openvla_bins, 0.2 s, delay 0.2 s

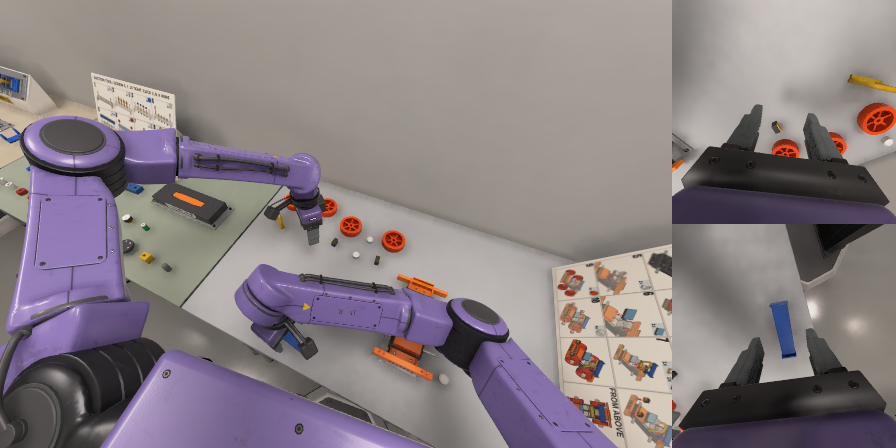R -107 237 563, 0 62 79, -57 65 -51, 60. L -73 19 708, -1 62 79, -39 -73 57, 59. Base. Camera 1521, 0 -62 -79

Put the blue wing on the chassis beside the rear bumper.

128 136 138 128 128 128 93 128 128 128 128 128 128 160 128 128 128
